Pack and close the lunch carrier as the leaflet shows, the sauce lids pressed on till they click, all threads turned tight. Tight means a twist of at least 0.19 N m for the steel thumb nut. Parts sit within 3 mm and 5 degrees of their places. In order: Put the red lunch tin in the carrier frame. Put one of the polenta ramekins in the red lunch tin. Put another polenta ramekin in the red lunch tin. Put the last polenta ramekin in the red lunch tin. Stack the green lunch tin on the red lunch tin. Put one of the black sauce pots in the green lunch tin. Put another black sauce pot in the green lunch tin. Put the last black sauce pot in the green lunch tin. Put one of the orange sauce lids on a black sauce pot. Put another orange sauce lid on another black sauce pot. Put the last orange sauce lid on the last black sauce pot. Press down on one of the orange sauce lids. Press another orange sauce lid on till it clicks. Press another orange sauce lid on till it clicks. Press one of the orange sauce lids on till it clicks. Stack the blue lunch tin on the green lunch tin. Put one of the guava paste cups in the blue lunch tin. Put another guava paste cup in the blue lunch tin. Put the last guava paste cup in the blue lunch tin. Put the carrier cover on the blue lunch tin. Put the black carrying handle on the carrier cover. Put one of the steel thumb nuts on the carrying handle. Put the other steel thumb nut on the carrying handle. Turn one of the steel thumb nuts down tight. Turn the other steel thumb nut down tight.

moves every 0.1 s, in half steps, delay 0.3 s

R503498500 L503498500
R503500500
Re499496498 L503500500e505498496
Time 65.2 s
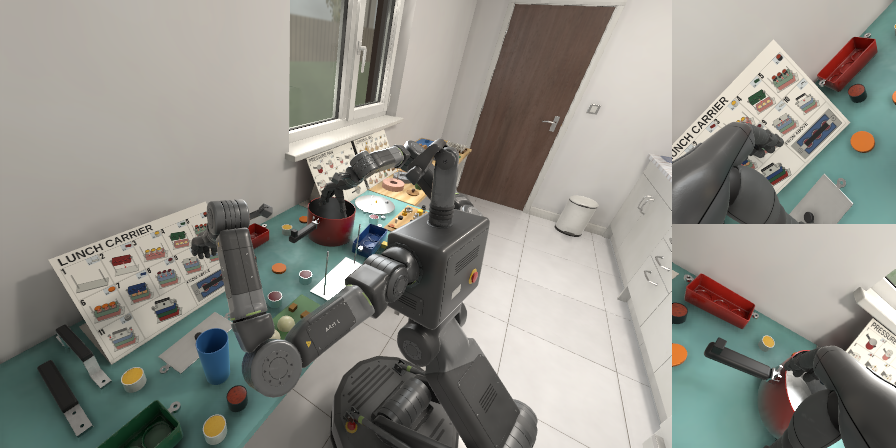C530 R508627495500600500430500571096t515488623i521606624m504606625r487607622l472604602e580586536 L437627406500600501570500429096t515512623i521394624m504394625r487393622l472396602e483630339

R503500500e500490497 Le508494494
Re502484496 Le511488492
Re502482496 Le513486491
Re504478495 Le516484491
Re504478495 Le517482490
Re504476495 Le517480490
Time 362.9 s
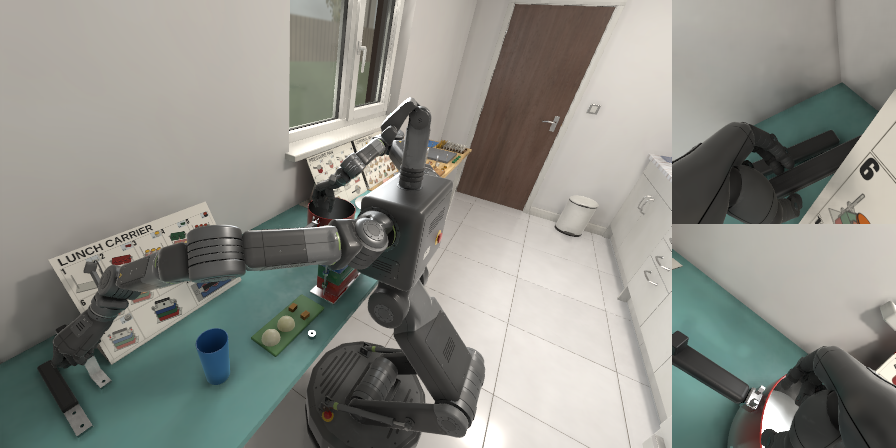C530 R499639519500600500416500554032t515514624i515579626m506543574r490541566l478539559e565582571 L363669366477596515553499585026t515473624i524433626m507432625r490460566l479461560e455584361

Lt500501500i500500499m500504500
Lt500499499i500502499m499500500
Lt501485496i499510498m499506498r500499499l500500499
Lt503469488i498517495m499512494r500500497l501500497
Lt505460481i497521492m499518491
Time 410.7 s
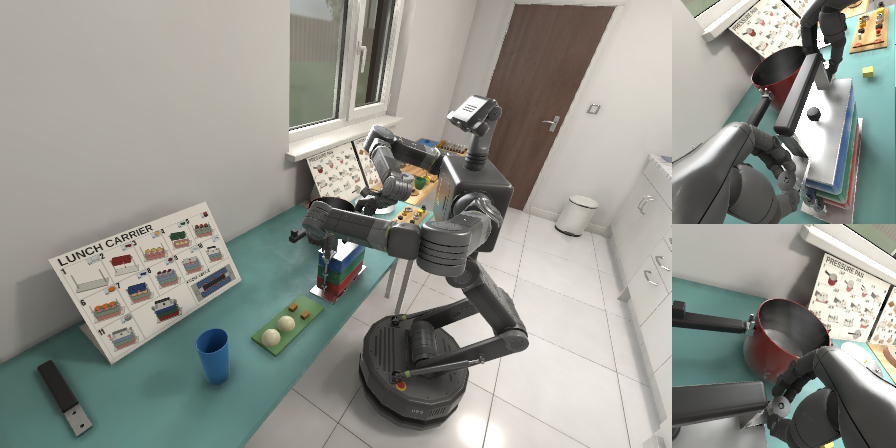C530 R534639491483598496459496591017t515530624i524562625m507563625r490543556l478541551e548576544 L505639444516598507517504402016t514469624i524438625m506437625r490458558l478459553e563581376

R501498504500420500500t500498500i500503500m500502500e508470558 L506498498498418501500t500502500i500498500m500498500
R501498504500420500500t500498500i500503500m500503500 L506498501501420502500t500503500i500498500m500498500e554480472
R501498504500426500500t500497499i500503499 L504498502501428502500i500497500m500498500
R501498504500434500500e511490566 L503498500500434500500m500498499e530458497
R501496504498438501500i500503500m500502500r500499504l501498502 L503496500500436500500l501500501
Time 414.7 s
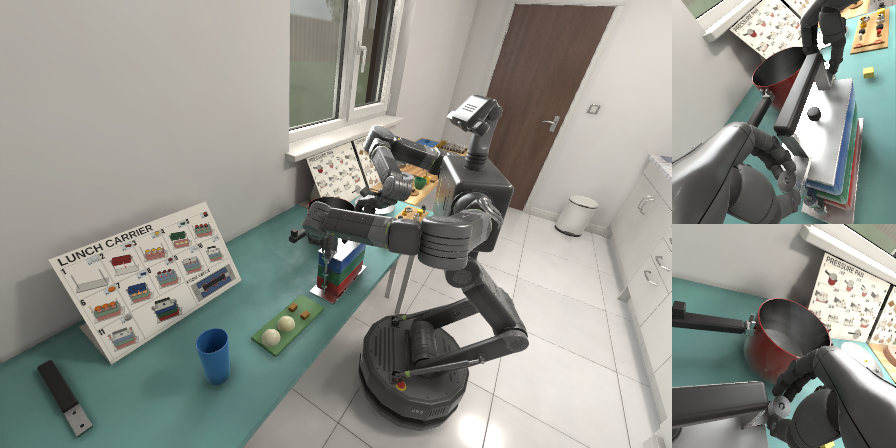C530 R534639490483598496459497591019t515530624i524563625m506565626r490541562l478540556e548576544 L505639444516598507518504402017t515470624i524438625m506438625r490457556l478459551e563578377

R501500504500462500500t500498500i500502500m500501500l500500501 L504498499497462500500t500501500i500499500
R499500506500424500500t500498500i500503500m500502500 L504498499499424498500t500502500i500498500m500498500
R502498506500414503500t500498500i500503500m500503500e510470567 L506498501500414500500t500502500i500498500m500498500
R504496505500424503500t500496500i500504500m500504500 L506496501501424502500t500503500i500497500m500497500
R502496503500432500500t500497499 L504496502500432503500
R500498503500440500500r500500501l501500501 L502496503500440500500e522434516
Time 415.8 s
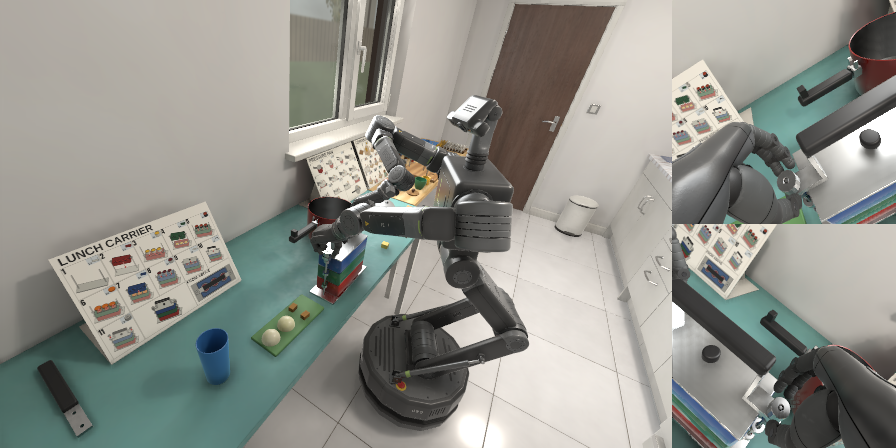C530 R534639491492598485404496527030t515524624i524568625m506570626r490541563l479540557e551571567 L506639444505598517586504450027t515474624i524432625m506432625r490458556l478459551e577563375

R498498501499454498500 L501498502500452500500t500501500r500500502
R498498501500454500500 L500496500501452502500l501500502
R501498504498470501500 L500496503501470502500r500500502l500500502
L502496503500490500500r500500502
Ll500500502
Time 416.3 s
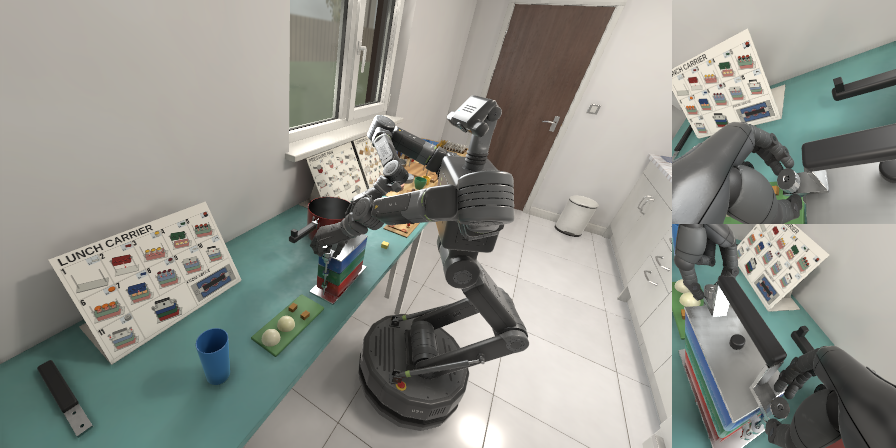C530 R534639491500599483401497484030t515525624i524569625m506570625r490541566l478540559e555574582 L506639444498598518599503490029t515475624i523431625m506431625r490459564l479461557e576555380

L503498500
hold
hold
L501498504
hold
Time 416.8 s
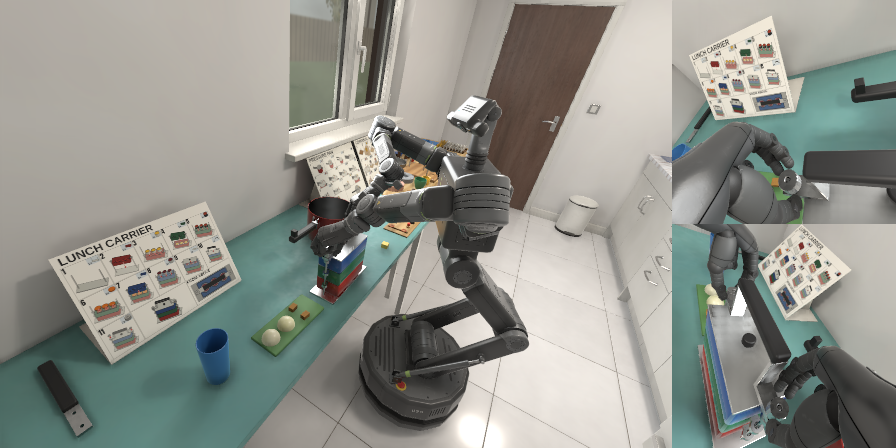C530 R534639491500598482403496476030t515525624i524569625m506570625r490541566l478540559e555575583 L506639444497598518600504499030t515476624i523431625m506431625r490459566l478461559e575556380

hold
hold
R503498500500502500500t500502500i500497500m500497500 L501498502t500498500i500503500m500503500
Rt500504500i500495500m500495500 L500498503t500496501i500505500m500505500
R503498500
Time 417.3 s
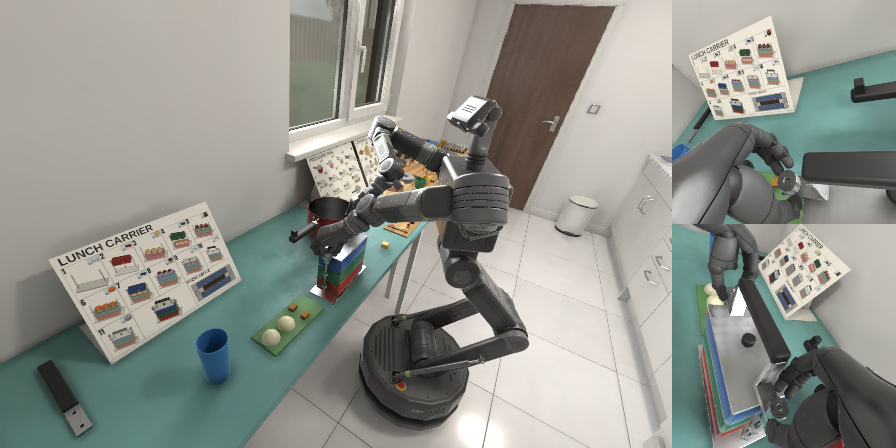C530 R534639491501598482403496476030t515525624i524569625m506570625r490541566l478540559e555575584 L506639444497598518600504499030t515476624i523431625m506431625r490459566l478461560e575555380

R503498500500504500500t500500501i500496500m500496500 L502496503500502500500t500496500i500504500m500503500
R503498500500514500500t501508498i499497499m500497499r500500499 L501496502500514500500t501495499i500503499m500503499
R503498500500526500500t502523493i498490497m499491496r500500497l501500498e491488472 L501498502500526500500t501487496i499506498m500506497r500500498l500500498
R503498500500532500500t503531488i498486495m499486494 L501498502500532500500t501486496i499506498m500507497r500500497l501500497e508482507
R501498502500532500500i499486495m499486494r500500497l501500497 L501498502500532500500e504470519
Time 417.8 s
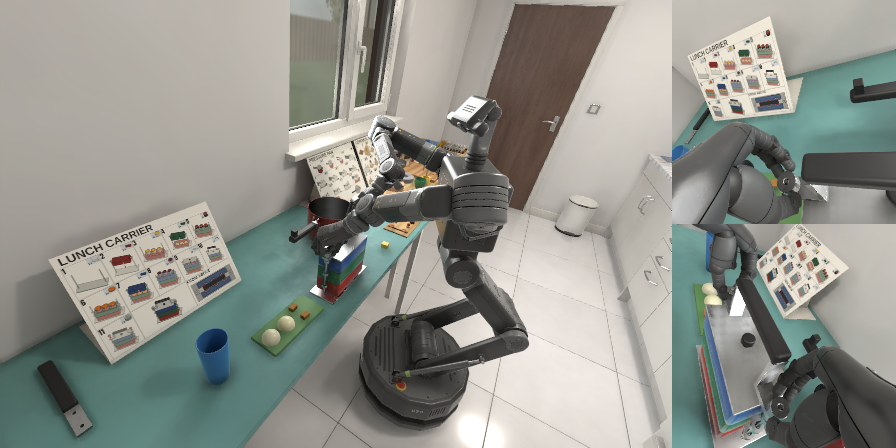C530 R534639491500598482402496479023t515526625i524564625m506564625r490541566l478540559e555575583 L506639444497598518600503497021t515472625i523436625m506435625r490459566l478461560e575555381

R500496503500532500500r500500497 L501498502500532500500t500486496i499507498r500500497l501499497
R500496503500532500500t505526490i498489496l500500498 L501496502500532500500m500507498r500500497
R501496502500536500500t505522492i498491497m500490496r500500497l500500498 L498496501498536501500t500487496l501500498
R501496502501544502500t504518494i498494498m500492497l500500498 L497498502498542501500r500500497l500500498
R502498499501548502500t503514496i499495498m500495498r500501497l500501498 L500498503501548502500
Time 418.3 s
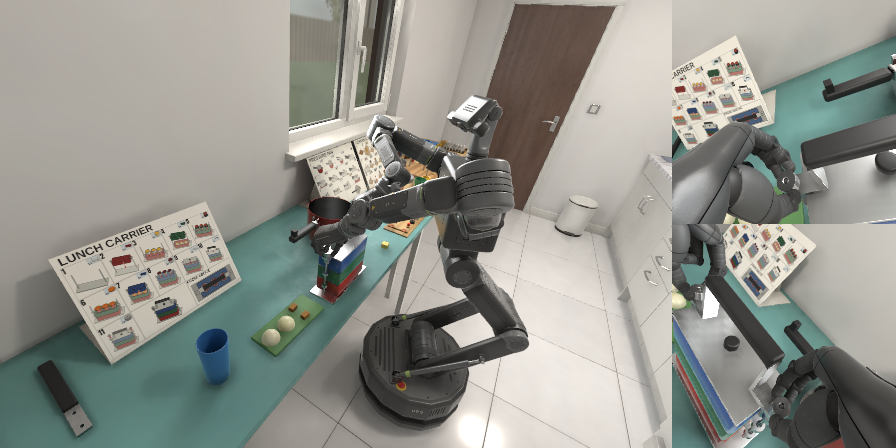C530 R534639491496598483400497507016t514531623i524560624m506563624r490540562l479540556e553572575 L506639444502598518595503469017t516469624i523437625m506437625r490460562l479460556e576550383

R502498499500548500500t502510498i499496499m500496499l500501498 L500498503503550500500i500505499m500505498r500499497l500500498
R501498502498550501500t503508498i499497499m500497499r500501498l500501498 L500498503500552500500
R501498502498562501500t503507498m500495498r500501498l500501498 L500498503497564500500t499488497i500504499m500504499r500499498l500499498
R500498500500574500500t503506498i499497499m500496498e488526429 L500498503500576500500t499490497i499503499m500503499r500499498
R502498499499576498500t503508498m500495498r499501499 L498496504502578499500t499492498i499502499m500502499
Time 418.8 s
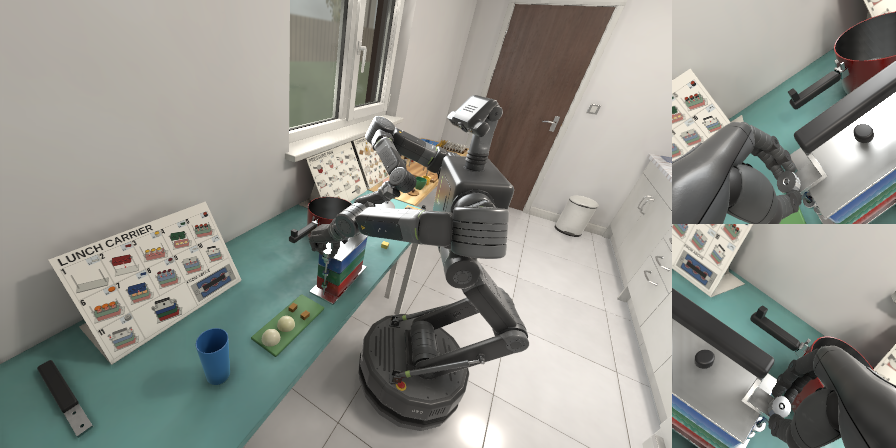C530 R534639490489598487411496546017t514530624i524562625m506564625r490541558l478541553e550571562 L505639444509598516576504435017t516471624i524438625m506438625r490459559l479460553e575567373

R502498499499568498500t503512497i499495499m500494498r499501499 L499496506502570499500t499494498r499499499l500499499
R503498500500550500500t504517495i499492498m500491497 L501496504501550502500m500502499r499499499
R503498500t504519494i498491497m500490496 L502496503501526502500t498491498
R503498500500506500500t504518495m500489496 Lt499487497i499504499m500504499
Rt503511497i499494498m500492497 Lt499483495i499506498m500506498
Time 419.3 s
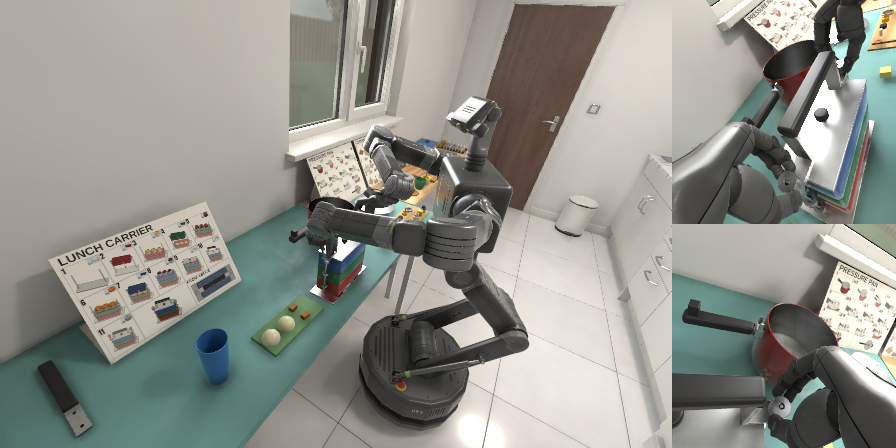C530 R534639490483598495454496589017t514530624i523562625m506564625r490542556l478542551e548576547 L505639444516598508524504403019t516471624i524438625m506437625r490458556l478459551e565577376

Rt503509498i499495498m500494498 Lt499484495
R501498502t501505499i500497499m500497499 Lt499491498i500503499m500503499
R500498503t500501500i500499500m500499500 L501498502497498500500t500499500i500500501m499500500
R500498503498480501500t500500499i500501500m500501500 L503498500497480500500t500501500i500499500m500499500
R499498506500442500500t500499500i499502500m500502500 L503498498497442500500t500502500i500498500m500498500
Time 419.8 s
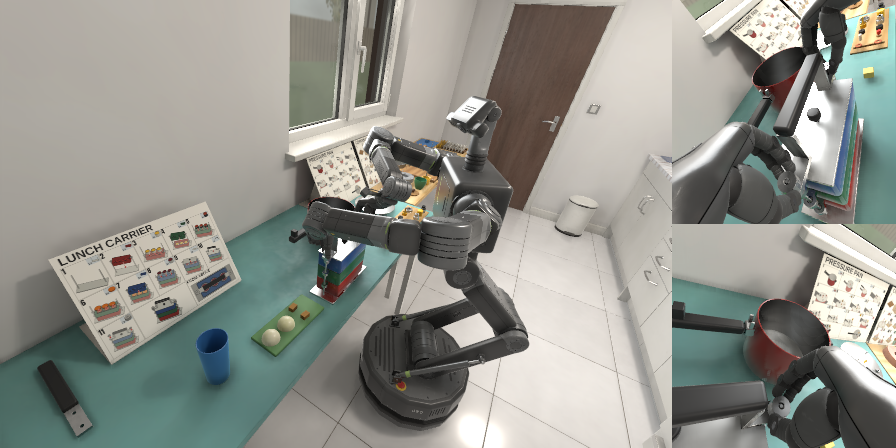C530 R534639490483598497459496591018t515530624i523562625m507564625r490543556l478542551e548577544 L505639444516598508517505402018t515471624i523438625m506438625r490457556l478458551e563578377

R501498504500416500500t500499500i499503500m500502500e507470564 L506498498500416500500t500502500i500497500m500497500e563478464
R502498506500416500500t500498500i500503500m500503500 L506496501501416502500t500503500i500497500m500497500
R502498506500424500500t499498500i500503500m500503500 L506496501500426500500t500503500i499497500m500497500
R501500504500434500500t500498499 L504498502500434500500i500498500m500497500r500501502l500501501
R500498503500450500500 L502496503500450500500i500498500r501503503l501503503
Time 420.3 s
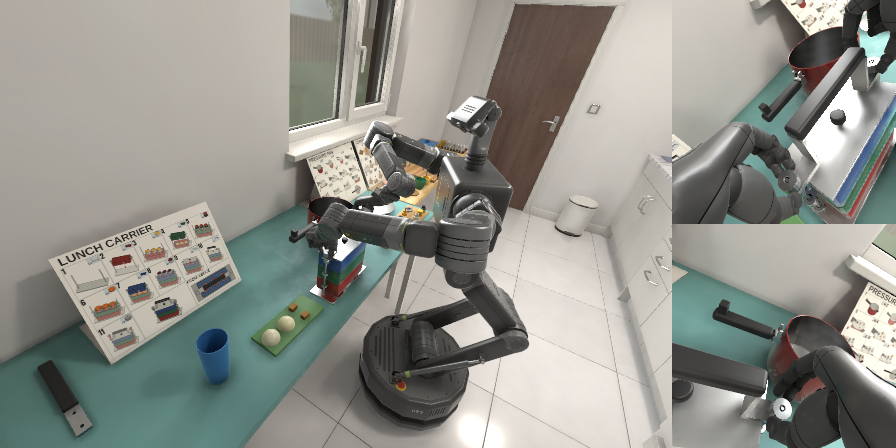C530 R534638490487598488421496561024t515527624i523565625m507567625r490543556l478542551e549572556 L505639444511598514563504422024t515473624i524434625m506434625r490457556l478458551e573573372

R500498503500466500500 L502498503500466500500m500498500r500502506l501502505e506432535
R501498502500472500500t500501500i500501500r500499501l500499501e509494528 L502500499500472500500r500501504
R501498502498474501500 L502498499500472500500i500499500r500500503
R501496502498472501500t500500501i501502500r500497503l500499504 L503496500500472500500r500500502l500499503e494414576
R502498503500472500500r500498503 L504496502499472498500r500500502e493438562
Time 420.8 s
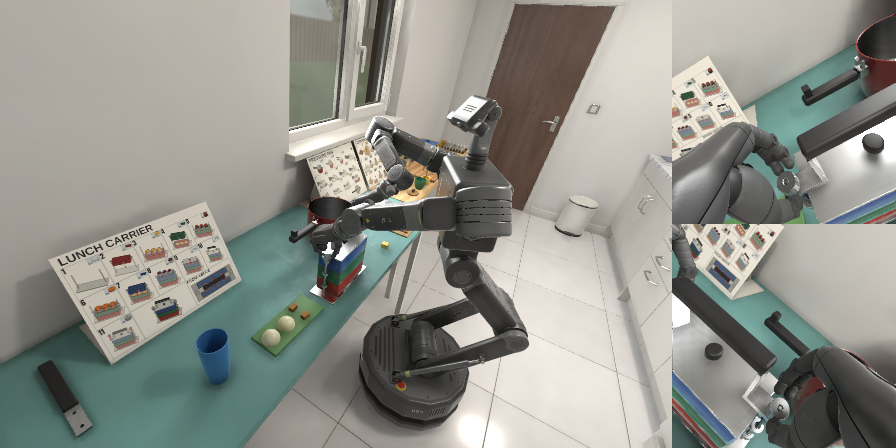C530 R534639491493599484402497522028t515525623i523567625m507569625r490542556l478541551e551572569 L505639444504598517589504455029t515475624i524432625m506431625r490460561l478461555e576556379

R501498504500474500500l501499503 L505498504499472498500r500500502e499486516
R501498502500470500500r500500502l501499503 L504498502500468500500r500500502l500500501
R502498499500460500500m500501500r500501504l501499503 L503500500501460502500r500500502
R500498500500458500500r500501504 L500496500501458502500r500500502l500501501
R500498503498474501500r500501503 L500496503500472500500
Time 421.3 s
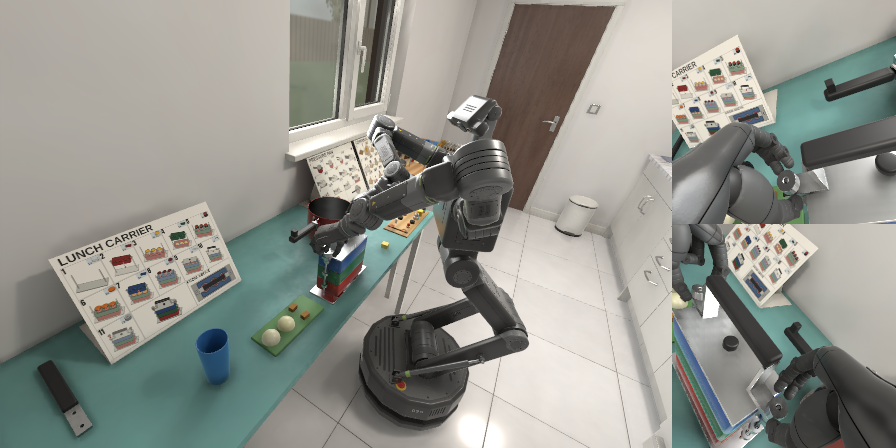C530 R534639491497598483400496499029t515525624i524569625m507569625r490540560l478540555e553572575 L506639444501598517597503476030t515476624i524431625m506431625r490460564l478460558e576544390

Rr500500502l500500502 L501496504
R502498503r500500502 Ll501500501
R503498500500500500500
hold
hold
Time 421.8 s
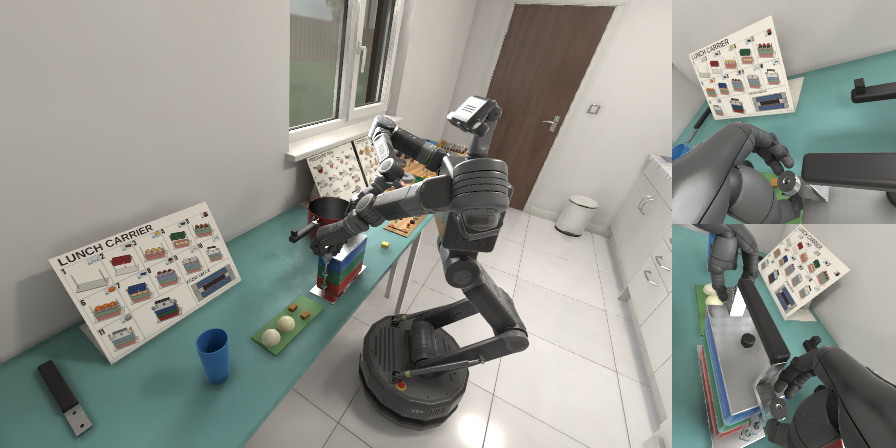C530 R533639491500598482403496476029t515525624i524569625m507570625r490540564l478539559e555574583 L505639444497598518600503499030t515476624i524431625m506431625r490460566l478461559e575551384

R503498500t500504500i500497500m500496500r500500501l501500500 Lt500496500i500503500m500504500
R503498500500502500500t500505500i500496500m500495500 L501496504t500495500i500504500m500505500
Rt500505500m500495500 Li500504500
R503498500500504500500t500501500i500501501m499500500 L501498502500502500500t500497500i500501500m500501500
R503498500500512500500t501511497i499497499m500497498r500500499l500500499 L501498502500512500500t501484495i499507498m500506497r500500498l500500498
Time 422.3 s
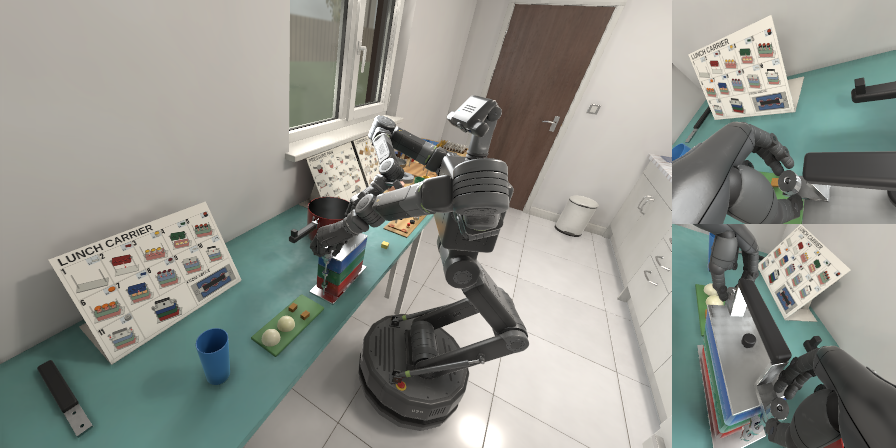C530 R534639491500598482403496476025t515526625i524567625m507567625r490540566l479539560e555574583 L505639444497598518600503499025t515473624i524433625m506434625r490460566l479461560e575551384

R501498502500520500500t503523492i498491497m499491496r500500497l500500497 L501498502500520500500t503472490i498512496m500512495r500500497
R501498502500524500500t504532487i498486495m500486494 L500498503500524500500t503470487i498513495m499513494l501500497
R498498501500524500500t505533486i499487496m499486494r500500497 L498498501500524500500t503472488i498514495m499514494r500500497
R498498501498524501500t504531487i499488496r500500497l501501498 L500498503500524500500t502473489i499513496m499513495r500500497l501499498
R500496503498524501500t504531487m499485494l501501498 L500498503500524500500t501475490m500512495l500500498
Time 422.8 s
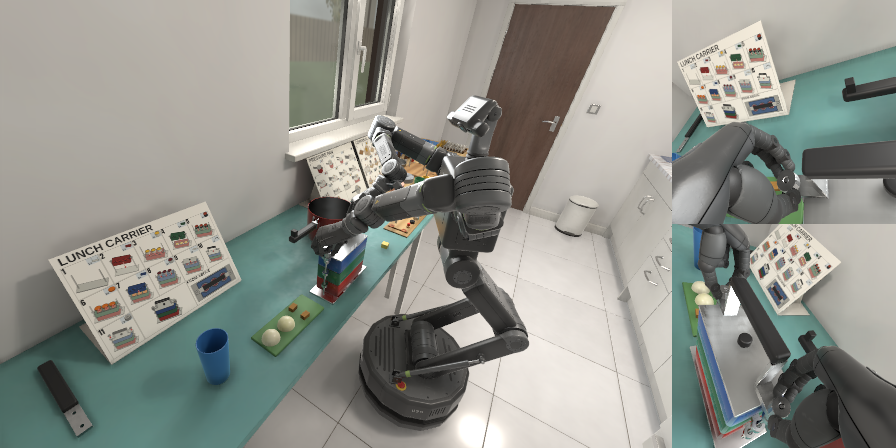C530 R534639491499598483401496486018t514530624i523563624m506563624r490540564l479539558e554574580 L506639444499598518599503489017t516469624i523437625m506437624r490460564l479461558e575550384

R500496503500526500500t503528489i498491497m500486495r500500497l501501498 L500496503500524500500t500477491i499511497m500511496r500500497l500500498e496468535
R498498501500526500500t503524491i498493498m500489496r500500497l500500498 L497496502500524503500t499480493i498509497m500508497l500500498e498494507
R500498503500530500500t502518494i499496499m500492497l500500498 L498498504500528503500t499486495i498506498m501506498r500499497l500499498e502548452
R501498502500538500500t501513496i499498499m500494498r500501497l500500498 L498498504500538500500t498489497i499504499m501504499l500499498e506606406
R500498500500544500500t500508498i500499500m500496499l500501498 L500498503500546500500t498491497i500503499m501503499r500499498l500499498
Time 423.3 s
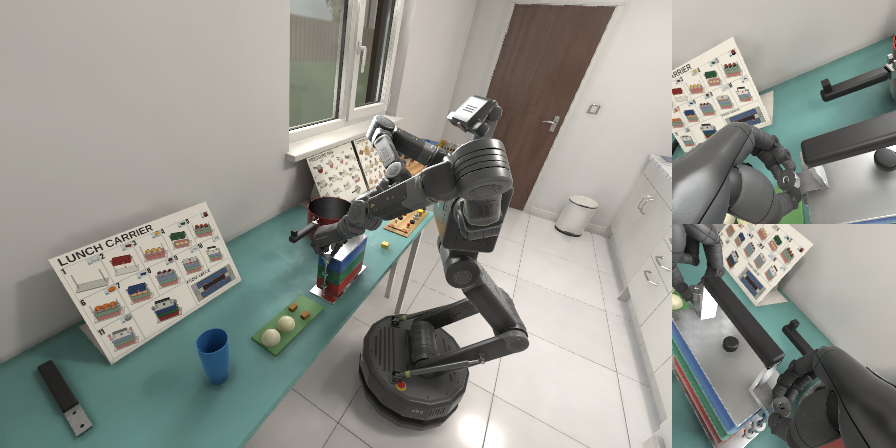C530 R534639490495598483401496511016t515531624i523561624m506564625r490540560l479540554e552573572 L505639444503598518594504466016t517468624i524437625m505438624r490460560l479460554e575544390

R500498500500548500500t499505499i500501500m500497499r500501498l500501498 L500498503500550500500r500499498l500499498
R501498502500550500500t501507498i500499500m500495498r500501499 L500498503500552500500t498489497
R502500503500562500500t502511497m500494497l500501499e495496429 L500498503500562500500t499486496i499505499m500505498r499499499
R501500502500578500500t503513496i499497499m500493497r499501499 L501498504500578500500t499483495i499506499m500506498r499498499
R503498500500578500500t502514496i499496499r499501499 L501498504500580500500
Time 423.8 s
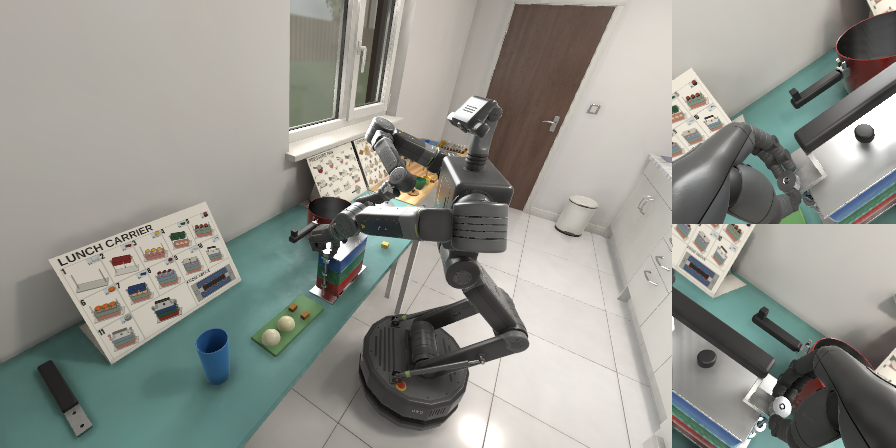C530 R534639490489598486411496545019t513530624i523563625m506565625r490541557l478541552e550572562 L505639444508598515576504435018t516470624i524437625m506437625r490459557l478459552e575565374

R503498500500568500500t502512497i499497499 L499498506502570499500i499507498m500507498
R503498500500548500500t502513496m499492497 L500496507500552500500t499486496i499506498
R504498502500522500500i499496499r500501500 Lt499487496i499505498m500505498
L502498503500508500500t499489497i499503499m500504499
Rm500492497 Lt499491497i499502499m500502499
